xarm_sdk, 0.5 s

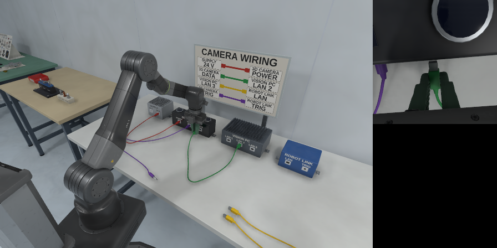R 633 -187 50, 0 0 -100, -27 -96 0, 14. Base. Camera -287 -492 727, 78 30 -54, 35 -94 -2
arm.set_servo_cartesian([633.1, -187.3, 50.1, -180.0, 0.3, -15.5])
arm.set_gripper_position(106)
base.move(0.0, 0.0, 0.0)

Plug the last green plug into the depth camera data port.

arm.set_servo_cartesian([636.0, -190.8, 48.2, -180.0, 0.2, -15.5])
arm.set_gripper_position(35)
